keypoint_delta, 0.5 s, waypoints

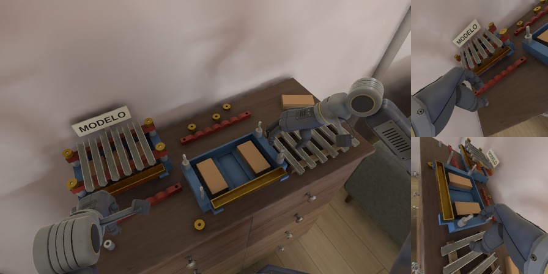R 189 590 439, -7 100 7, -96 -9 28, 58, tips 15 10 124, 24 83 125, 6 83 125, -10 40 63, -22 40 58. L -247 556 210, 0 100 0, 43 0 -90, 24, tips 15 -27 125, 23 -66 126, 6 -66 126, -10 -40 67, -21 -39 60. Base. Camera 1588, -5 78 62, 100 7 0

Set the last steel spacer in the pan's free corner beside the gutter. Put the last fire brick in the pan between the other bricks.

R538515609492497455537503540t500500500m501500500r500500503l500499501 L470546490498500503502500495t500500500i500500500m500500500r500500499l500500500 B500500500
